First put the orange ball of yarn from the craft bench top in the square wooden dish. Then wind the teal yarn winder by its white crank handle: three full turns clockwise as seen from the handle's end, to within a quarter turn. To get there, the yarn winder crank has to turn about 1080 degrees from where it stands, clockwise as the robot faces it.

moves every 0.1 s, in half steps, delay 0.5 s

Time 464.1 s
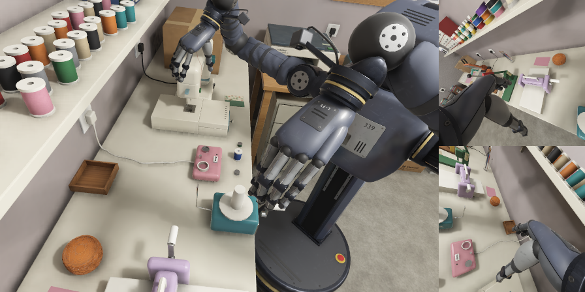C543 R491596434500600500425500434096t515488623i521606624m504606625r487607622l472604602e526599509 L532577319500600500575500566096t515512623i521394624m504394625r487393622l472396602e619561305

hold
Rt500499499i500502499
Rt500492497i500509496m500505498r500503499
Rt498485492i500517490m500512493r500509495l499505497
Rt499481487i500522484m500520486r500515490l499511492
Rt500484487i500516488m500514489r500516488l498517485
Rt500491492i500510490m500510491l499513488
Rt501496496i500504495m500506495r500508493
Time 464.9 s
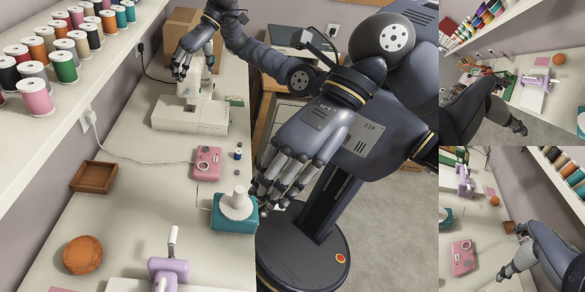C543 R491596434500600500425500434096t515488623i521606624m504606625r487607622l472604602e526599509 L532577319500600500575500566096t515512623i521394624m504394625r487393622l472396602e619561305

Rt501498498r500506495l499504495
Rt501500500i500498501m500500501r500502499l500501498
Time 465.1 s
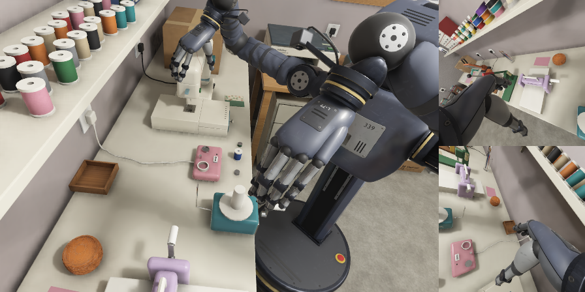C543 R491596434500600500425500434096t515480620i521612621m504612623r487610620l472606601e526599509 L532577319500600500575500566096t515512623i521394624m504394625r487393622l472396602e619561305

R496510492501496504500t500508507i500489509m500490508r500490509l502491509
R489526477500490513500t500513510i500489510m500488510r500488510l502488511
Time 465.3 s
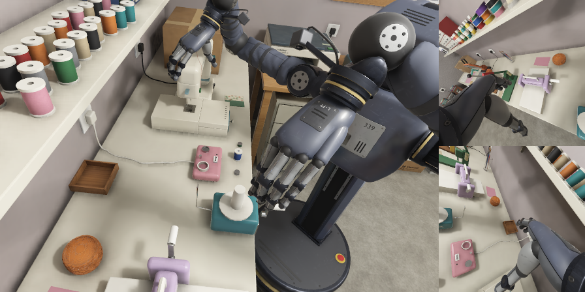C543 R491596434500600500425500434096t514467610i521627610m504625612r487624610l470618591e526599509 L532577319500600500575500566096t515512623i521394624m504394625r487393622l472396602e619561305

R481544464500486519500t500512508i500488509m500487509r500487509l501494505 L500500500
R476556454500482525500t500508504i500494504m500495503r500494504l500496503
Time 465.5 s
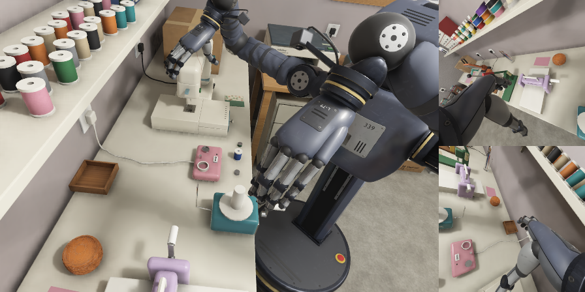C543 R491596433500600500425500434096t514465608i521630608m504628610r487627608l470622587e526599509 L532577319500600500575500566096t515512623i521394624m504394625r487393622l472396602e619561305

R471566448499478527500t500504502i500494503m500495503r500495503
R470570445498476529500t500503502i500496502m500497502
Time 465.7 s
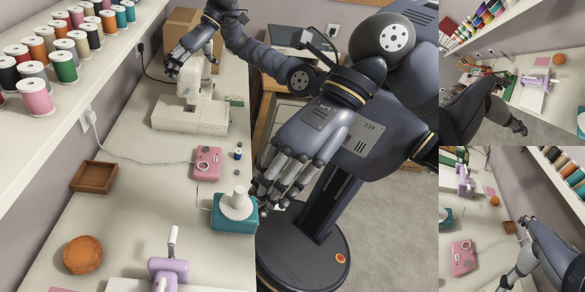C543 R491596434500600500425500434096t515464607i521629607m504630609r487630605l470622587e526599509 L532577319500600500575500566096t515512623i521394624m504394625r487393622l472396602e619561305

R471572443498476531500i500499500m500501500
R471570443500476532500t500503501i500494503m500496501
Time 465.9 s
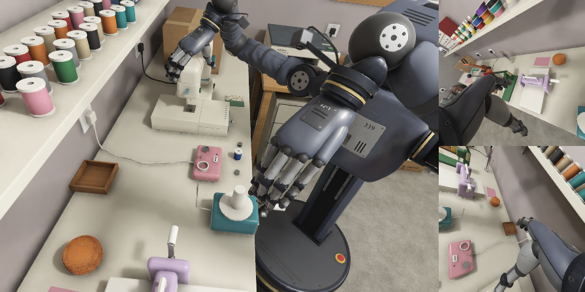C543 R489599430494600500428496430096t515474615i521620616m504620617r487620614l472611597e525603508 L533577319500600500575500566096t515512623i521394624m504394625r487393622l472396602e619561305

R469570443500476532500t500496498i500499501m500498501
R468570445500476532500t500502500
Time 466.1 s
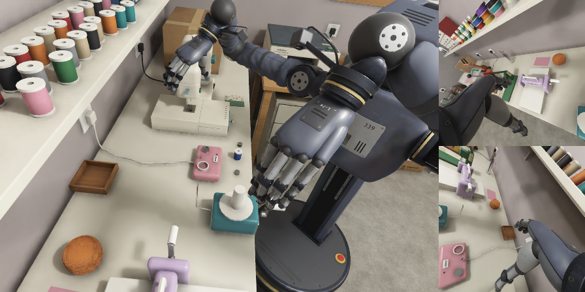C543 R487604427487599500432491427096t515478617i521616618m504616620r487616617l473609599e525606507 L532577319500600500575500566096t515512623i521394624m504394625r487393622l472396602e619561305

R469572443498476531500t500514504i500495501m500496501
R467570442500476532500t500502501i500501499m500501500
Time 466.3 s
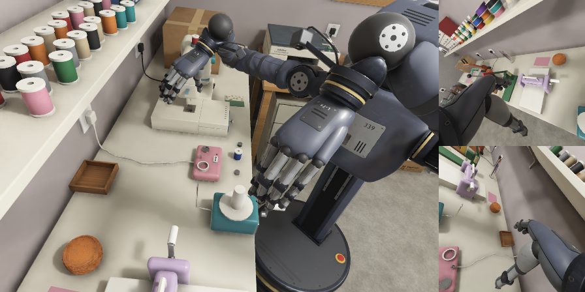C543 R483612421477597498440484421096t515480619i521613620m504614621r487613618l472608600e524614505 L532577319500600500575500566096t515512623i521394624m504394625r487393622l472396602e619561305

R464566439502478530500t500502501i500498501m500499501
R458558431507480530500t500493498i500504499m500502500l499504497
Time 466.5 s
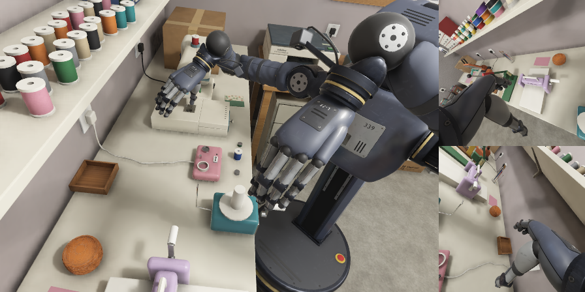C543 R479619415466594495450478416096t515481619i521612620m504614621r487613618l472607600e524620503 L532577319500600500575500566096t515512623i521394624m504394625r487393622l472396602e619561305

R453548422514482528500t500496499
R447538414518482527500
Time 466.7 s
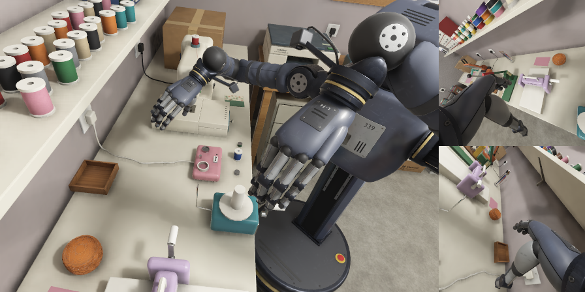C543 R476626409456590492460473412096t515480618i521611621m504612622r487613618l472607600e524626502 L532577319500600500575500566096t515512623i521394624m504394625r487393622l472396602e619561305

R443534406520484528500
R442532404522486529500
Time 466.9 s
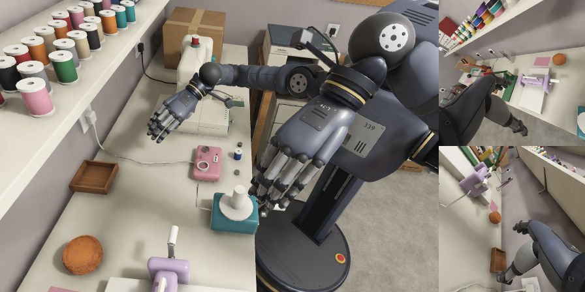C543 R472634402447584488472469409096t515488621i521608622m504610622r487613618l472607600e525631500 L532577319500600500575500566096t515512623i521394624m504394625r487393622l472396602e619561305

R444530405522486527500
R444528405521488524500
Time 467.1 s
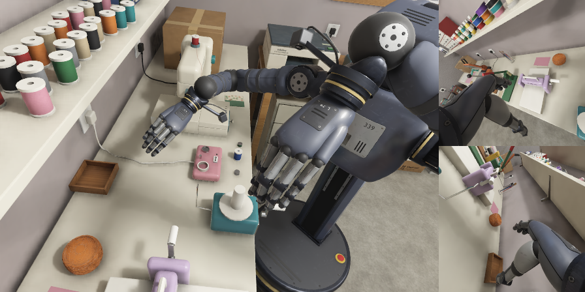C543 R467640395440578486482469407096t515485621i521609622m504611623r487613618l472608600e524636496 L533577319500600500575500566096t515512623i521394624m504394625r487393622l472396602e619561305

R449526402518490521500
R454524400513490517500
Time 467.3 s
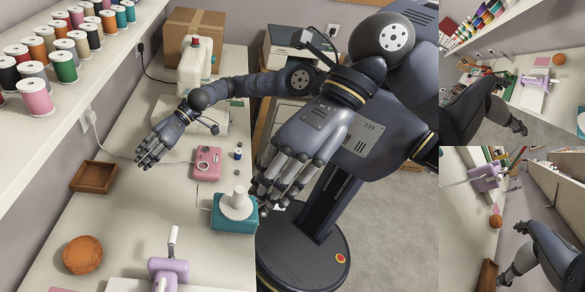C543 R461644386433573487491474404096t515482620i521611621m504612622r487613618l472609599e520640487 L532577319500600500575500566096t515512623i521394624m504394625r487393622l472396602e619561305

R457522396508492513500
R460522395503492510500
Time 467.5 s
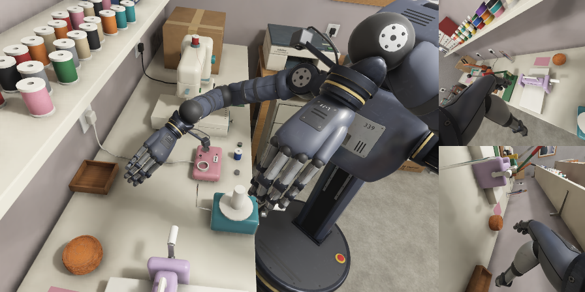C543 R453648374425565489500484401096t515482620i521612621m504612622r487613618l472609599e515644470 L532577319500600500575500566096t515512623i521394624m504394625r487393622l472396602e619561305

R466520402502494507500
R470516416502496507500
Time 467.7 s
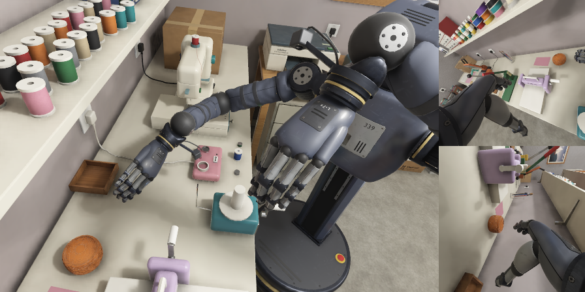C543 R449650366421561490504490401096t515482620i521612621m504612622r487613618l472609599e514644465 L532577319500600500575500566096t515512623i521394624m504394625r487393622l472396602e619561305

R476512435501496504500
R483508458
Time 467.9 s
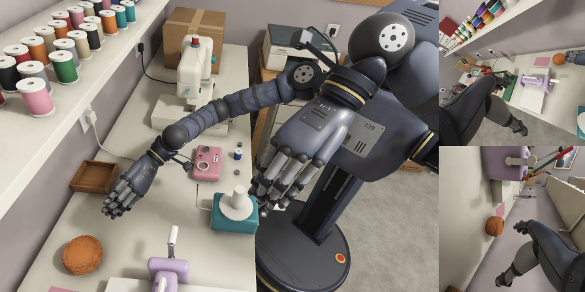C543 R444653355418556491509496400096t515482620i521612621m504612622r487613618l472609599e512645453 L532577319500600500575500566096t515512623i521394624m504394625r487393622l472396602e619561305

R488504479
R496500494499500502500
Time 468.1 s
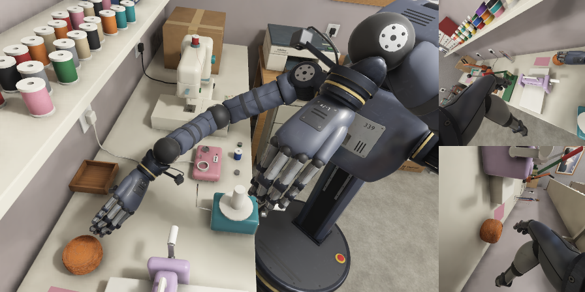C543 R439656341416553489512499401096t515482620i521612621m504612622r487613618l472609599e512642436 L532577319500600500575500566096t515512623i521394624m504394625r487393622l472396602e619561305

hold
R499498502500500500500
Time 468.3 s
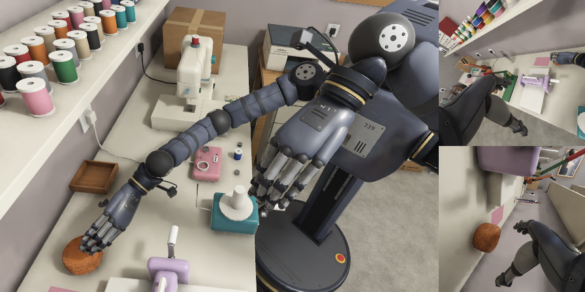C543 R436657334415551488514500401096t515482620i521612621m504612622r487613618l472609599e512641432 L532577319500600500575500566096t515512623i521394624m504394625r487393622l472396602e619561305

hold
R500500500
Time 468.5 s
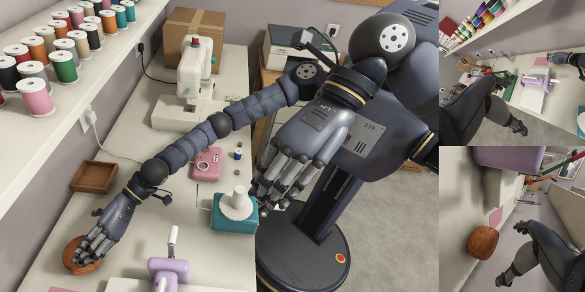C543 R434658329414550487515500401096t515482620i521612621m504612622r487613618l472609599e513639426 L532577319500600500575500566096t515512623i521394624m504394625r487393622l472396602e619561305

R496512499
R488528498
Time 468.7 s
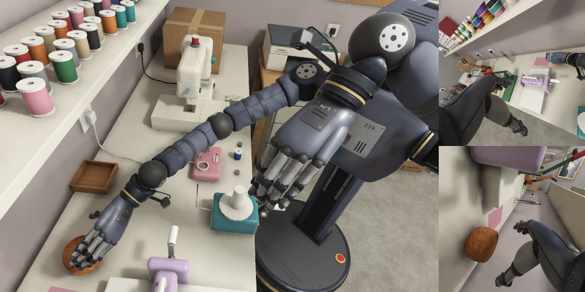C543 R434658328414550487515500401096t515482620i521612621m504612622r487613618l472609599e513638424 L532577319500600500575500566096t515512623i521394624m504394625r487393622l472396602e619561305

R482544498
R478552497
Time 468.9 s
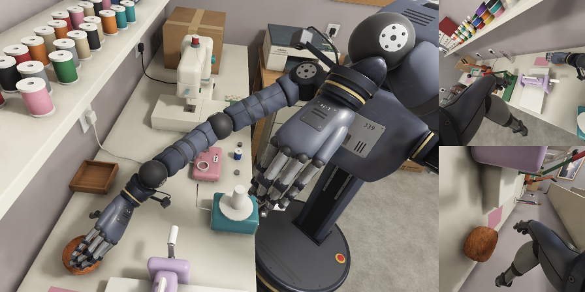C543 R434658328414550487515500401096t515482620i521612621m504612622r487613618l472609599e513638425 L532577319500600500575500566096t515512623i521394624m504394625r487393622l472396602e619561305

R479552495
R482546496
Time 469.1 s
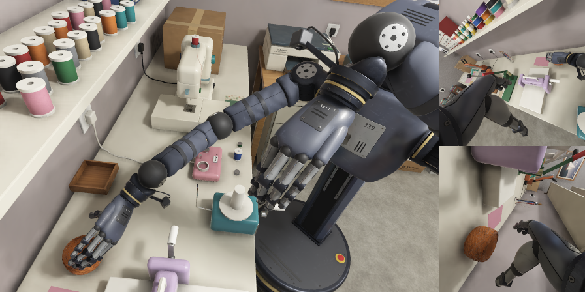C543 R434658328414550487515500401096t515482620i521612621m504612622r487613618l472609599e513638424 L532577319500600500575500566096t515512623i521394624m504394625r487393622l472396602e619561305

R488534498
R492520499
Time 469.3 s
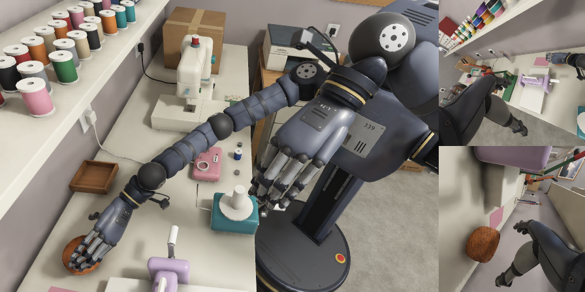C543 R433661328414550487515500401096t515482620i521612621m504612622r487613618l472609599e513638423 L533577319500600500575500566096t515512623i521394624m504394625r487393622l472396602e619561305

R496508501
hold
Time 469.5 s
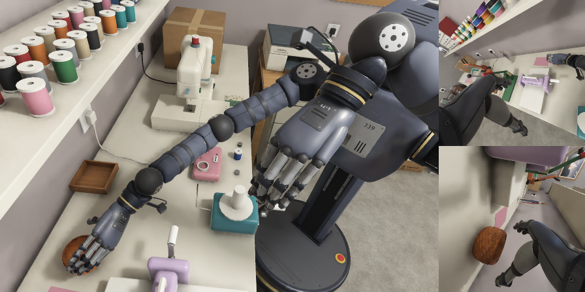C543 R430667328414550487515500401096t515482620i521612621m504612622r487613618l472609599e514638421 L532577319500600500575500566096t515512623i521394624m504394625r487393622l472396602e619561305

hold
R500500500t500505503i500495503m500495503r500495503l500492505
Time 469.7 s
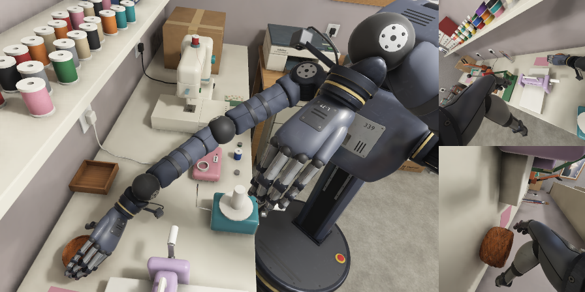C543 R428673327414550487515500401096t515482620i521612621m504612622r487613618l472609599e515637416 L532577319500600500575500566096t515512623i521394624m504394625r487393622l472396602e619561305

Rt500512505i500489505m500488503r500488503l500487508
Rt500513504i500488504m500488502r500488503
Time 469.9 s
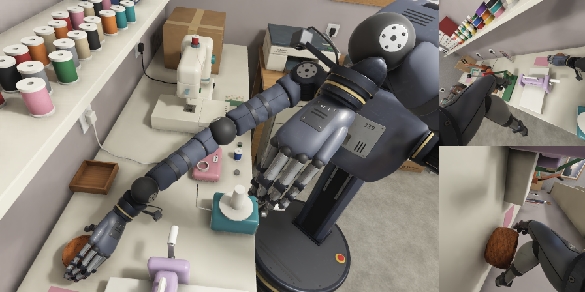C543 R427674327414550487515500401096t515482620i521612621m504612622r487613618l472609599e516636416 L532577319500600500575500566096t515512623i521394624m504394625r487393622l472396602e619561305

Rt500512502i500489502m500489501r500490501l500490504
Rt500496498i500499500m500488500r500487500l500497501
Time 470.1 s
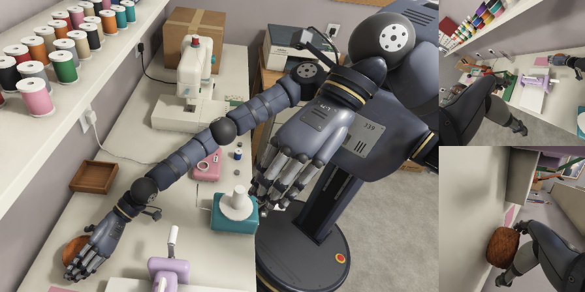C543 R427675327414550487515500401096t515482620i521612621m504612622r487613618l472609599e516636415 L532577319500600500575500566096t515512623i521394624m504394625r487393622l472396602e619561305

Rt500501500i500496501m500499500r500495500l500501500
Rt500520503i500488502m500498500
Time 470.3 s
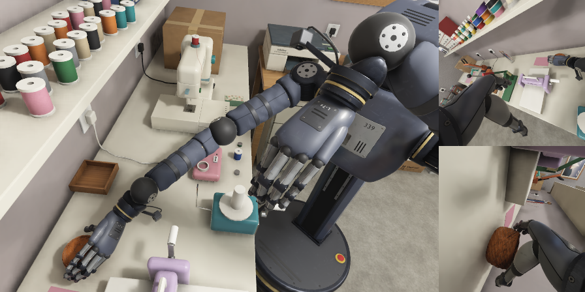C543 R427675327414550487515500401096t515484621i521609622m504609624r487610620l472604603e516636415 L532577319500600500575500566096t515512623i521394624m504394625r487393622l472396602e619561305

Rt501540502i499480502m500497500
Ri499479502m500490500
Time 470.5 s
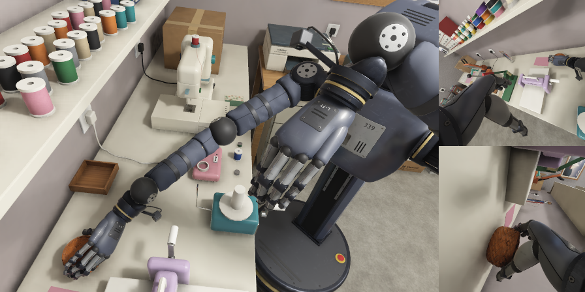C543 R427675327414550487515500401096t515491624i521602625m504601625r487602621l472597606e516636415 L532577319500600500575500566096t515512623i521394624m504394625r487393622l472396602e619561305

Rt502538500i499473500m500483499r500498500l501498501
Rt502534500i500471500m500482499r500495500l501495502
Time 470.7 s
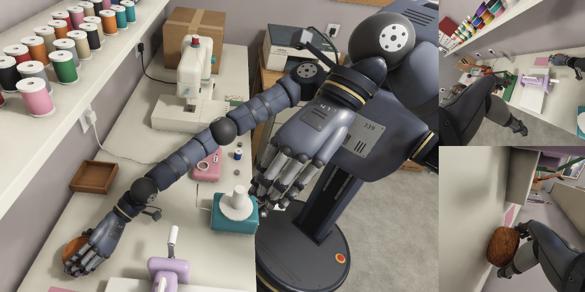C543 R427675327414550487515500401091t515491623i521600625m504594625r487593622l472593607e516636415 L532577319500600500575500566096t515512623i521394624m504394625r487393622l472396602e619561305

Ri500472499r500495500
Rt501533499i500475499m500486499
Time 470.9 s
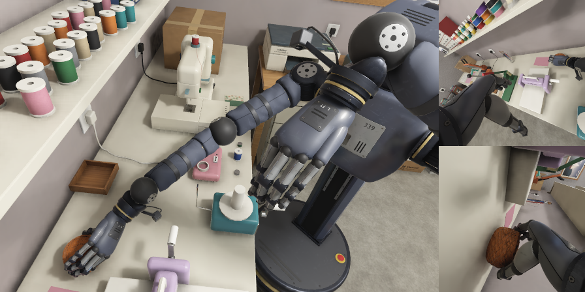C543 R427675327414550487515500401087t515494624i521597626m504596625r487594622l472596607e516636415 L532577319500600500575500566096t515512623i521394624m504394625r487393622l472396602e619561305

R500496500
R499476502t501532497i499476498m500487498r500498500l500499500
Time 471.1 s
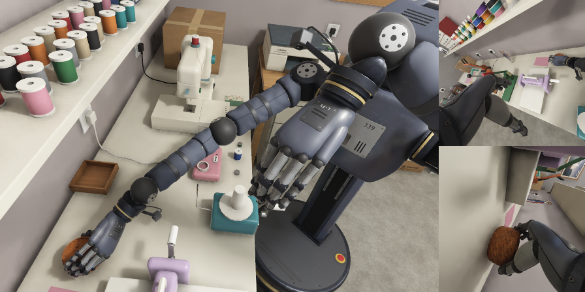C543 R427675327414550487515500401080t515502626i521597626m504596625r487594622l472596607e516636415 L532577319500600500575500566096t515512623i521394624m504394625r487393622l472396602e619561305

R497454508498502499500t502531496r500497500l500497501
R493444525498504499500
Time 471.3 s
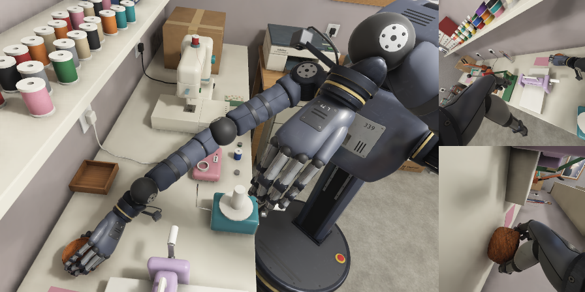C543 R427675327414550487515500401075t515503626i521594626m504593625r487592622l473594608e516636415 L532577319500600500575500566096t515512623i521394624m504394625r487393622l472396602e619561305

R491448545500508500500t502530495i500477498m500488499r500497500l500497500
R482462570501514498500m500488499r500496500l500497500
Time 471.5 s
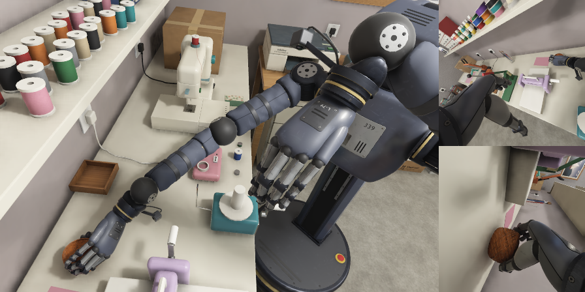C543 R427675327414550487515500401070t515505627i521591626m504590625r487589622l473591609e516636415 L533577319500600500575500566096t515512623i521394624m504394625r487393622l472396602e619561305

R476476587500518500500t501528494i500478497m500488499r500496500l500497500
R474486601500520500500t500524496i500481498m500491499r500497500l500498500
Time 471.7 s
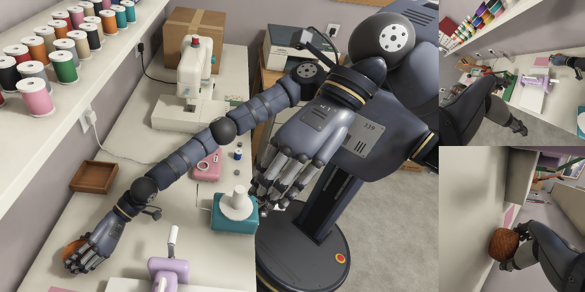C543 R427671327414550487515500401064t515509627i520588626m504587625r488588622l473590609e514636417 L532577319500600500575500566096t515512623i521394624m504394625r487393622l472396602e619561305

R472490607500522500500t500517497i500487499m500496500
R471492608500522500500t499508499i500493500m500499500
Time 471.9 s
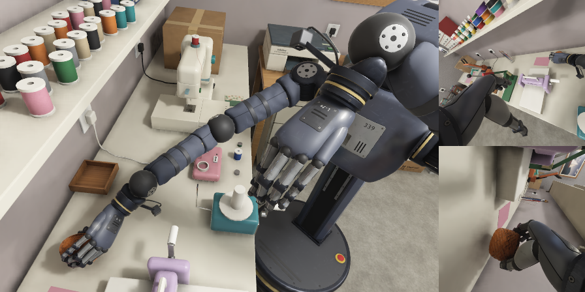C543 R426666331414550489513500401060t516511626i520587626m504586625r488587622l473588610e513637423 L533577319500600500575500566096t515512623i521394624m504394625r487393622l472396602e619561305

R472494607500522500500t500501500i500496500m500501501
R472494607500522500500t500498500i500498500m500502501
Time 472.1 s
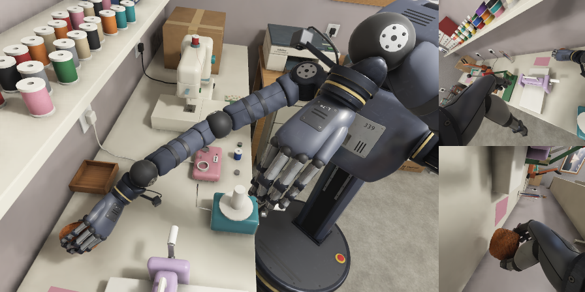C543 R425662337414550492509500400058t516512626i520585626m504584625r488585622l473586609e512637426 L532577319500600500575500566096t515512623i521394624m504394625r487393622l472396602e619561305

R472494607500522500500i500495499m500498500r500499500l500499500
R472496605500522500500t500501499m500495499r500493500l500493500
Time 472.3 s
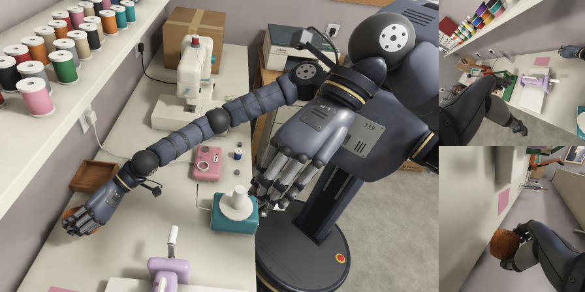C543 R422661347414550499502500400055t516513626i521583626m504582625r488583622l473584610e511640434 L532577319500600500575500566096t515512623i521394624m504394625r487393622l472396602e619561305

R473502596502520501500t500501499i500496500
R478510577502516501500m500498500
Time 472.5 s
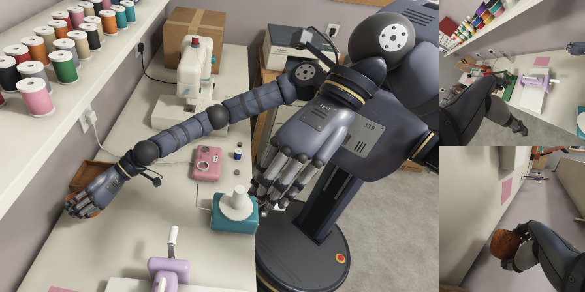C543 R419660359414550506493500400055t515513625i521583626m504582625r488582622l473584609e511641442 L532577319500600500575500566096t515512623i521394624m504394625r487393622l472396602e619561305

R486518554500512500500t500502500i500498500r500499500
R494520530t500502500m500501500
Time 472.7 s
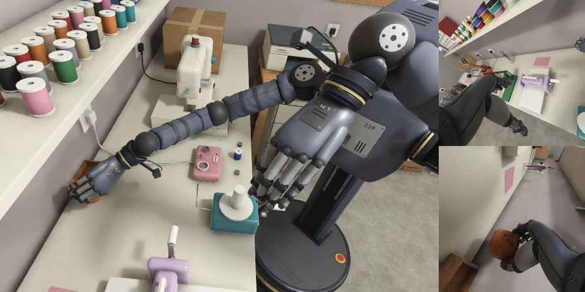C543 R416660371415550512485499401058t515511625i521583626m504583626r488582622l473584609e511642449 L532577319500600500575500566096t515512623i521394624m504394625r487393622l472396602e619561305

R498518512500502500500t500502500i500499500
R499508504t500502500
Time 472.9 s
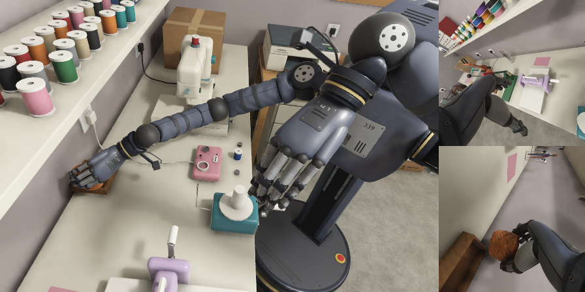C543 R413659385416550521476499403058t515508625i521581625m504580625r488578622l473579610e511642458 L532577319500600500575500566096t515512623i521394624m504394625r487393622l472396602e619561305

Rm500499500
Rt500502500
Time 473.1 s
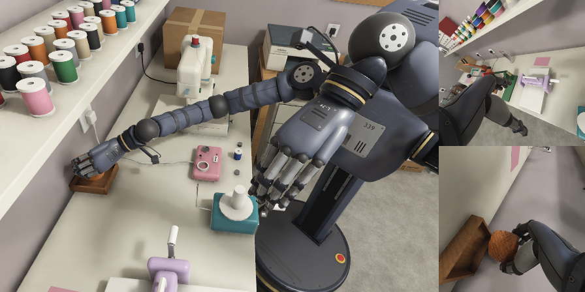C543 R411660392417550524472500404059t515506624i521581626m504580625r487576622l473577609e512643460 L532577319500600500575500566096t515512623i521394624m504394625r487393622l472396602e619561305

hold
R500502500
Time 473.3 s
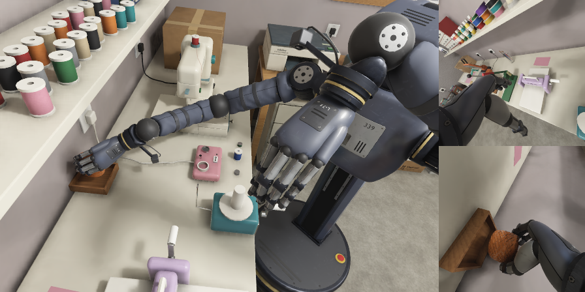C543 R410663396418550526469499405060t515506624i521581625m504580625r487576622l473577609e512643462 L532577319500600500575500566096t515512623i521394624m504394625r487393622l472396602e619561305

R502506501
R504514501
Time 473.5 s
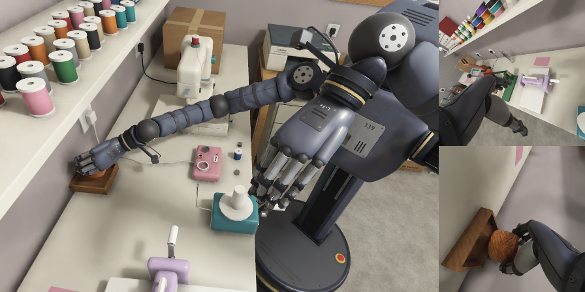C543 R410664396418550527469499405062t515505624i521582626m504581625r487576622l473577609e513644462 L532577319500600500575500566096t515512623i521394624m504394625r487393622l472396602e619561305

R502522501
R500530500
R500532500
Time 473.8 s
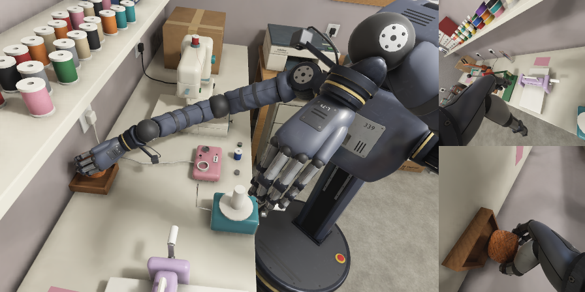C543 R410664396418550527469500405062t515504624i521582626m504581625r487576622l473577609e513644462 L532577319500600500575500566096t515512623i521394624m504394625r487393622l472396602e619561305

R502530501
R502522501
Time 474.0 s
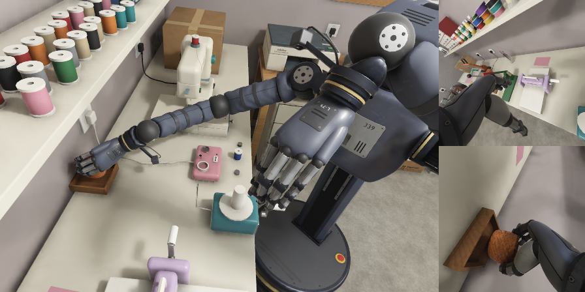C543 R410665396418550527469500405063t515504624i521582626m504581625r487576622l473577609e513644462 L532577319500600500575500566096t515512623i521394624m504394625r487393622l472396602e619561305

R500512500t500502500i500499500m500499500
R500504500t500501500m500499500
